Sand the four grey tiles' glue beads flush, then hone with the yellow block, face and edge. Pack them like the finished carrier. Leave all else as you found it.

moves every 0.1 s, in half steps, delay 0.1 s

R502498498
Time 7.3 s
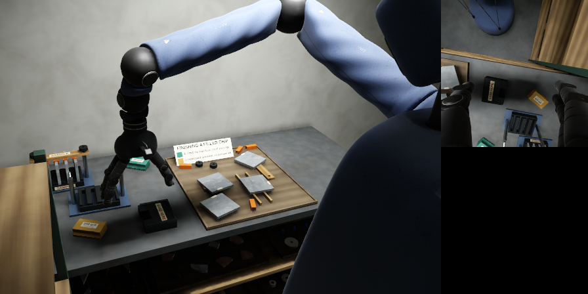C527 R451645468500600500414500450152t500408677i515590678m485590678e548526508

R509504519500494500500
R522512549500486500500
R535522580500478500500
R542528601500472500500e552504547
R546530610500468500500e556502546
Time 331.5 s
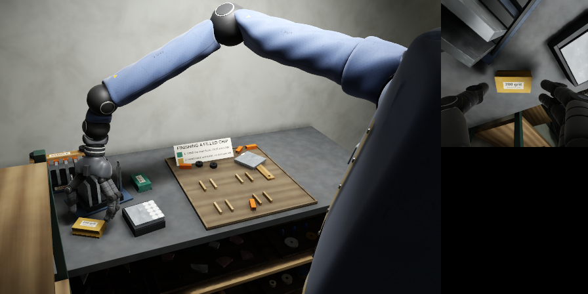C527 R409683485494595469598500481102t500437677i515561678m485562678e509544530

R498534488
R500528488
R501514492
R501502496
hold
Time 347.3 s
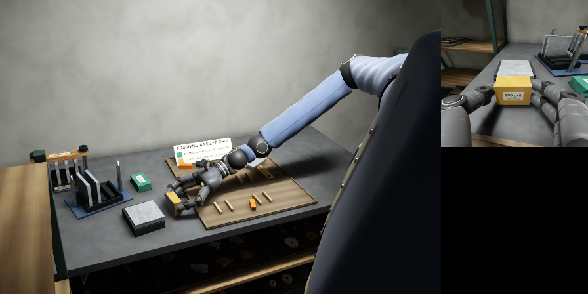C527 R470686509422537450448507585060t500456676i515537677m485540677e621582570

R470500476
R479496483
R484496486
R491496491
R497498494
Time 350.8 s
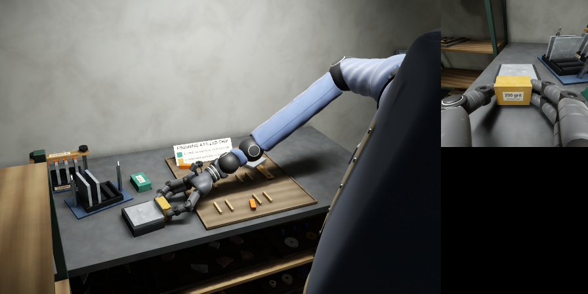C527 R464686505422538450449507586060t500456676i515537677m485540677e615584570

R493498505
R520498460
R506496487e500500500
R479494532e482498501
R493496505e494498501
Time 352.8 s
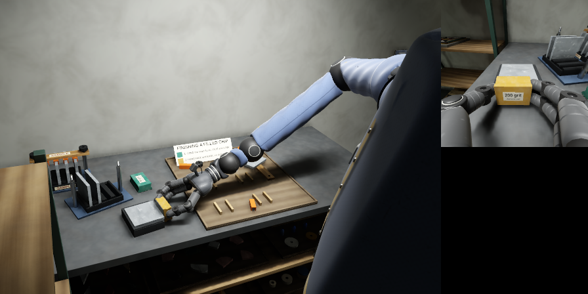C527 R465687502422538450449507586060t500456676i515537677m485539677e616584570

R487496518
hold
hold
R498496498
hold
R501496494
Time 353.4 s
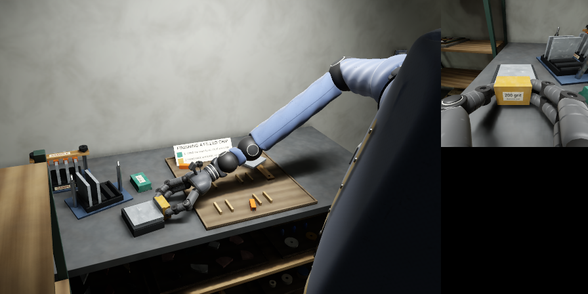C527 R464686505422538450448507585060t500456676i515537677m485540677e615584570

R509496478
R513496470
R491498505
R468498541
R489498508i500480495m500481497e492498501
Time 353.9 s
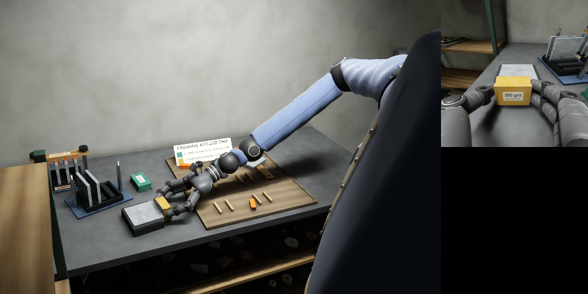C527 R462686507422538450448507585060t500456676i515537677m485540677e614584570

R520498458e504500499
R504496485
R476494530
R491496505
R518498461
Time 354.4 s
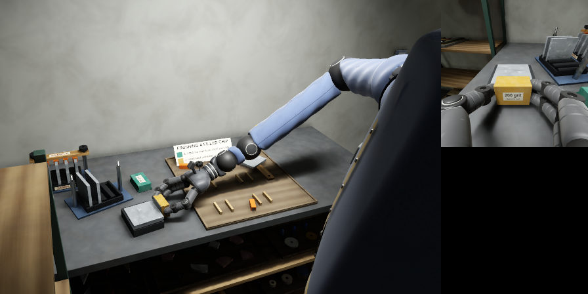C527 R463686506422538450448507585060t500456676i515537677m485540678e614584570

R504498487
R477496532e480498501
R493496505
R520498458
R506498487
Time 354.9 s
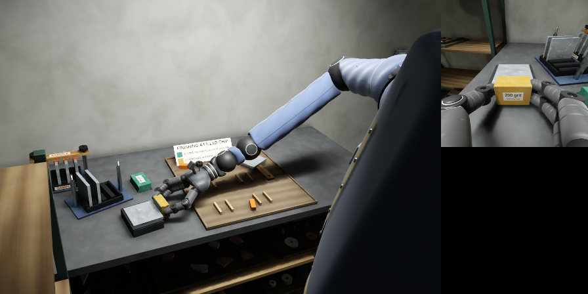C527 R464687503422538450449507585060t500456676i515537677m485540678e615584570

R477494534
R493496505e492498501
R520500458e506502499
R504498487e500500500
R479496534
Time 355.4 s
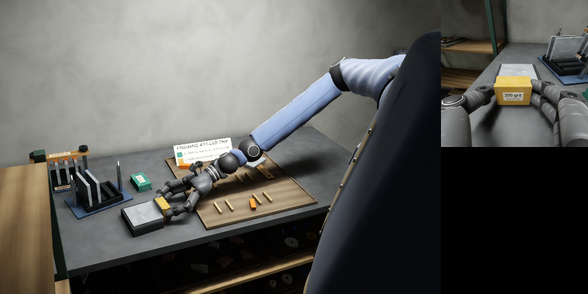C527 R463686505422538450449507586060t500456676i515537677m485539678e615584570

R493496507
R520498460
R506496487
R479496532
R493498505e490496502
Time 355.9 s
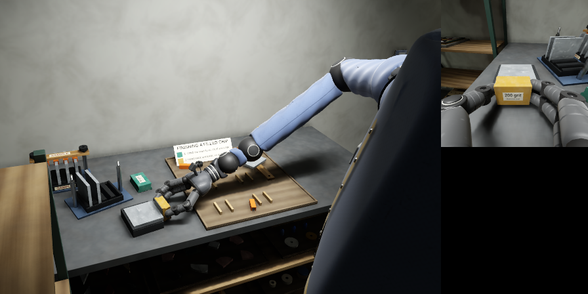C527 R462686506422538450449507586060t500456676i515537677m485539678e614584570

R520500458
R504496487
R479494532
R493496505
R520500458
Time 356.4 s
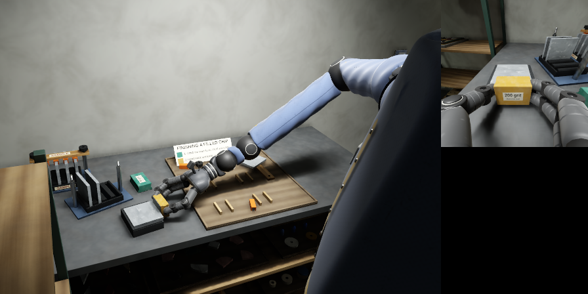C527 R463687505422538450449507585060t500456676i515537677m485540678e614584570

R506498487e498500500
R479496532
R493496505
R520498458
R506496487
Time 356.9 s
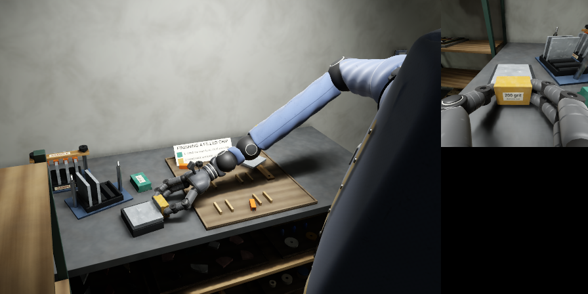C527 R464687503422538450449507586060t500456676i515537677m485540678e615584570

R479494532e482496501
R493498505
R520500458
R506498485
R479494532
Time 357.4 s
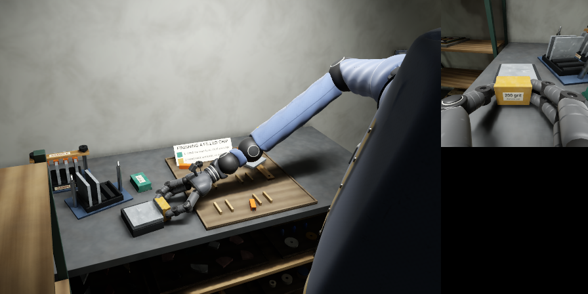C527 R464687504422538450449507586060t500456676i515537677m485539678e615584570

R493496505
R520498458e506502499
R506498485e496498501
R479496532
R493496505
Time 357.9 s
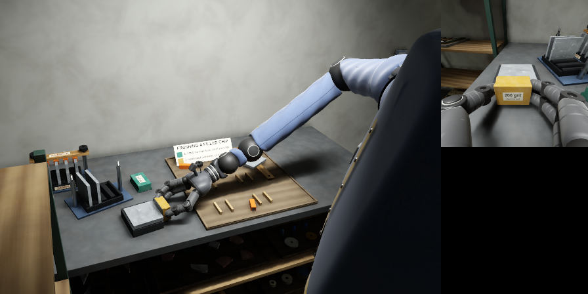C527 R462686506422538450449507586060t500456676i515537677m485539678e614584570

R521498456
R515496467
R493496505
R486496516
hold
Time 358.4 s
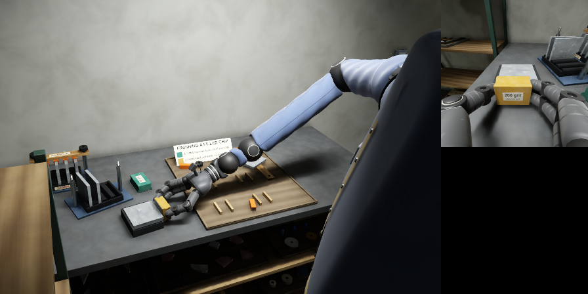C527 R464686504422538450449507585060t500456676i515537677m485539678e615584570

hold
hold
hold
R508498476e498500500
R513498468
R490496504
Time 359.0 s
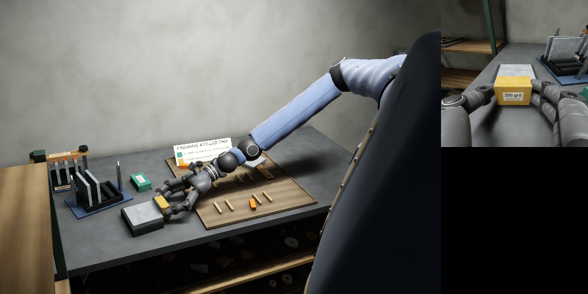C527 R465687502422538450449507586060t500456676i515537677m485539678e615584570

R470496539
R489496508
R520498458e506502499
R505496483
R476494530
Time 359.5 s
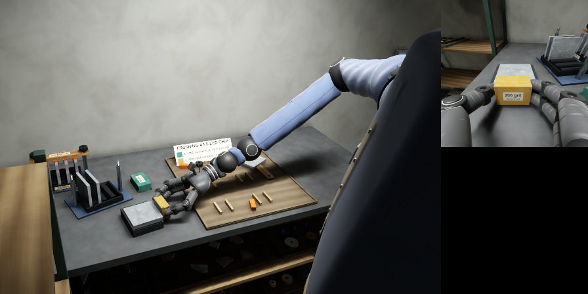C527 R464687503422538450449507586060t500455676i515537677m485539678e614584570

R491496505
R518498459
R504498485e498500500
R478496530
R491496505
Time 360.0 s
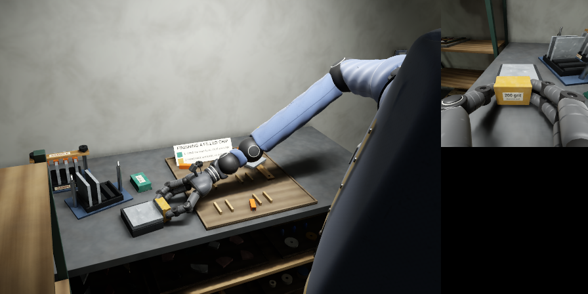C527 R463686505422538450449507586060t500455676i515537677m485539678e613584570

R520498458
R506496485
R477494532e482498501
R491496505e490496502
R520498458
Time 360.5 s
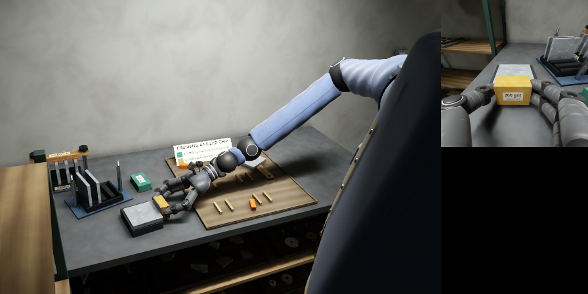C527 R461686507422538450449507585060t500456676i515537677m485539678e613584570

R506498485
R478496530
R493496505
R520498458e506502499
R504498485e498498500
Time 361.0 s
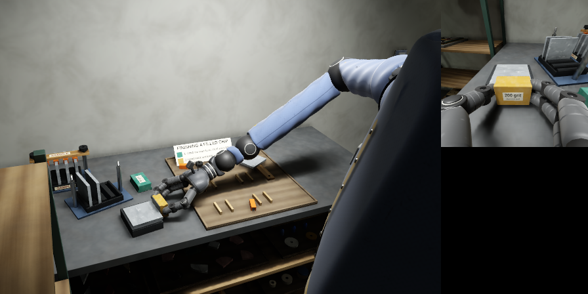C527 R463687504422538450449507585060t500456676i515537677m485539678e615584570

R477494532e484498500
R493496505
R520498458
R506496487
R479494532
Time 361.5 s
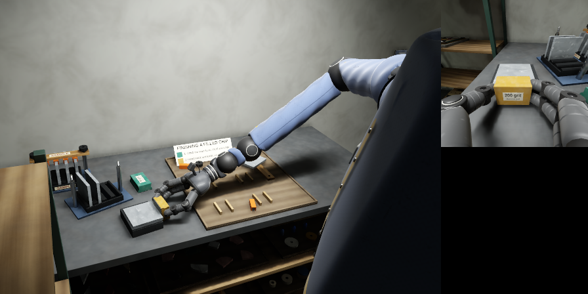C527 R464686503422538450449507586060t500456676i515537677m485539678e615584570

R493498505e492498501
R520500458
R504498485
R479494532
R493496505
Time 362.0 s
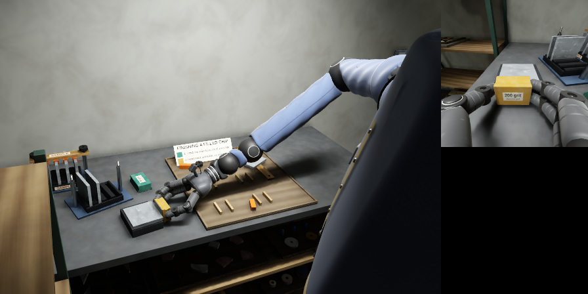C527 R462686506422538450449507586060t500456676i515537677m485539678e614584570

R522498458e508502499
R506498485e498498500
R477496532
R493496505
R520498458
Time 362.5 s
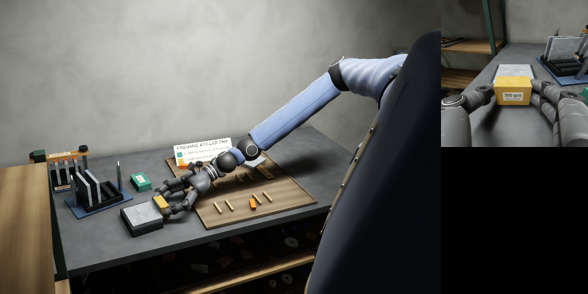C527 R461686507422538450449507585060t500456676i515537677m485539678e614584570

R506498485
R478496530e482500501
R493496505e490496502
R520498458
R504496485
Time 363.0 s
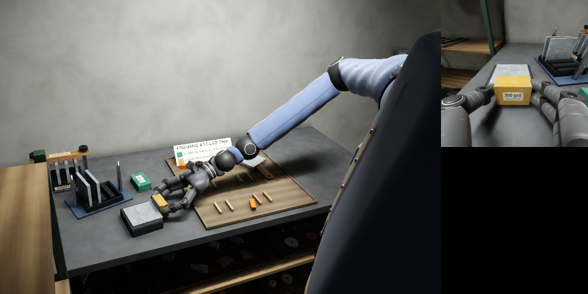C527 R464687503422538450449507586060t500456676i515537677m485539678e614584570

R479494532
R493496505
R523500454e506502499
R517498467
R493494505
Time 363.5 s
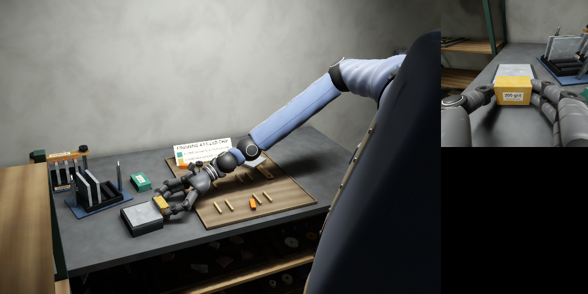C527 R464687502422538450449507586060t500456676i515537677m485539678e615584570

R486496516
hold
hold
hold
hold
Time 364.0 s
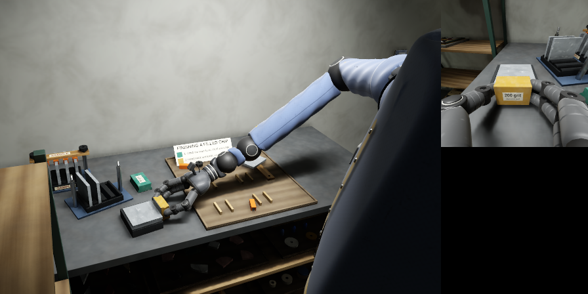C527 R463686505422538450449507586060t500456676i515537677m485539678e614584570

hold
R519486507
R542474520
R553448528506500497500
R547424527515498494500
R535414519532488497500m500481495e555430504
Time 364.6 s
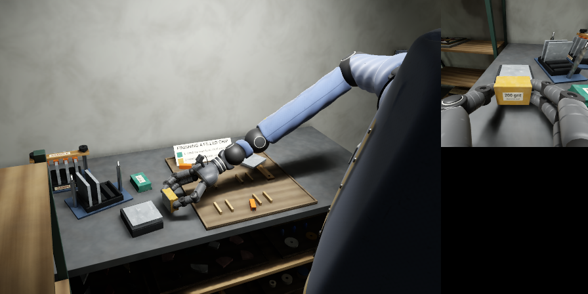C527 R473674511424544453448501585060t500456676i515537677m485539678e627576570

R522420509548478507500e539440502
R509444503562466521500e520462501
R504472499570456534500e506478501
R502486500571452540500e502484502
R500490498571450540500
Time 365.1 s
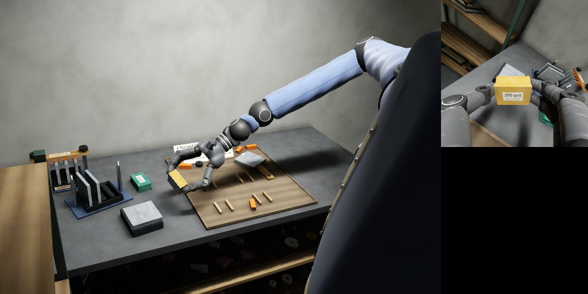C527 R475664513427551455432442545060t500456676i515537677m485539678e632565571

R497490494571450540500
R495494491571450540500
R486498488573448539500e472492504
R462502478576440533500e437484510
R438508465581434526500
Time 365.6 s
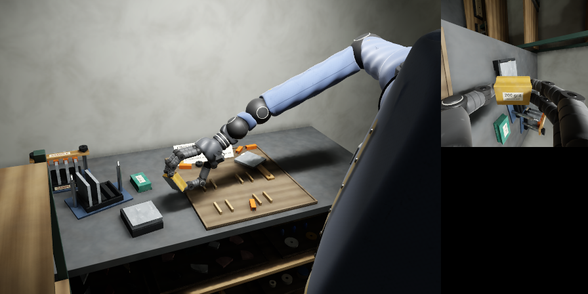C527 R469665509432557455457418461060t500456676i515537677m485539678e625563572

R414516453578430518500e367506507
R400522445573430513500e358536498
R400524443564430510500e350554487
R405522446558430509500e351558477
R411518449552430508500e355554468
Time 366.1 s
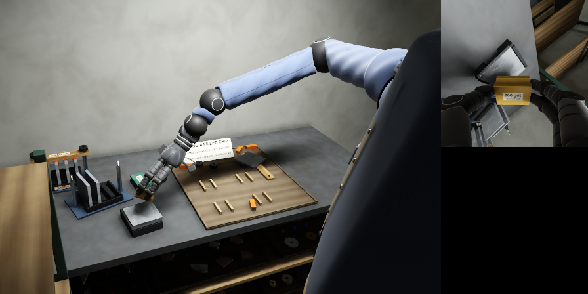C527 R446672497451575456508454412060t500456676i515537677m485539678e586572570

R415518450546432507500e354540460
R418518452541432506500e353522452
R420518452537432506500e354502446
R422518453533432505500e353484438
R424520457529434504500e358472431
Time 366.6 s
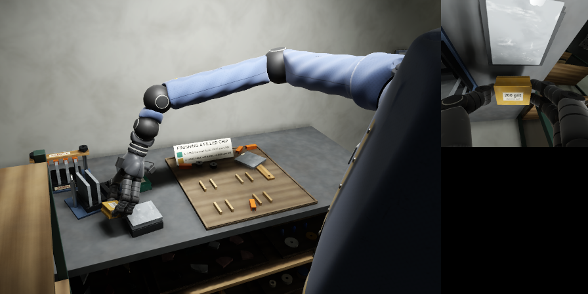C527 R422679483475589461571489430060t500456676i515537677m485539678e547576556

R427520459527434504500e362470422
R433522462523434505500e367468415
R451524471516452501500
R473528482508476501500
R491532493504494501500
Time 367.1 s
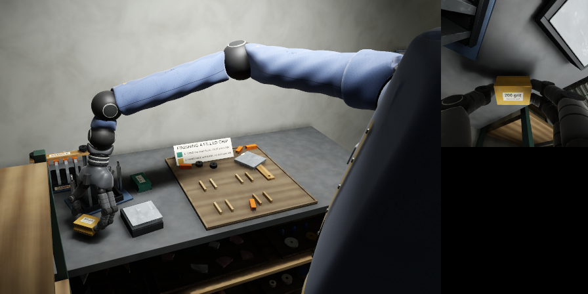C527 R410686477489593466594498465060t500456676i515537677m485539678e518570538

R500534498
R501524496
hold
hold
R500500498
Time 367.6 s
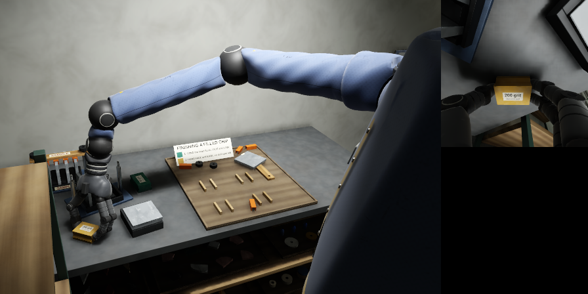C527 R409691476489594467594499465060t500456676i515537677m485539678e517573537

Rt500522496i500483496m500483496
Rt500510499i500492499m500492499
Rt500499500i500501500m500501500
Rt500499500i500502500m500502500
Rt500498500i500503500m500503500
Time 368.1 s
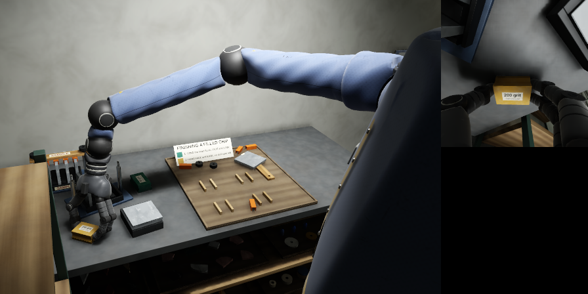C527 R409691476489594467594499465065t500452676i515538677m485541678e517573537

Rt500498500i500504500m500503500
Rt500492500i500514501m500511500
Rt500482500i500525501m500519500
Rt500480500i500531500m500519500
Rt500490500i500528499
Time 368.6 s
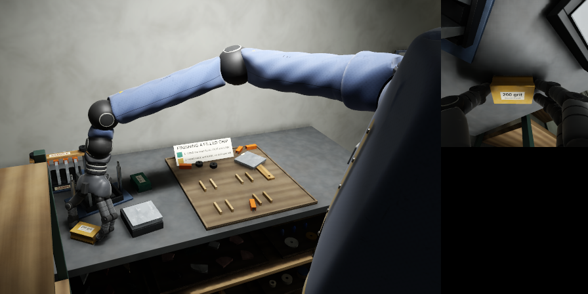C527 R409691477489594467594499465100t500436677i515559678m485558678e517573537

Rt500499500i500520498
Rt500503500
Ri500500499
Ri500490501
Ri500487502
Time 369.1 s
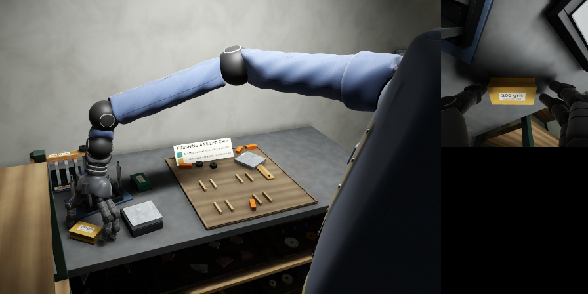C527 R409692477489594467594499465111t500435676i515574676m485563678e517573537

hold
Ri500492501
Ri500494501
Ri500494501
Ri500494501
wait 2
Ri500495500
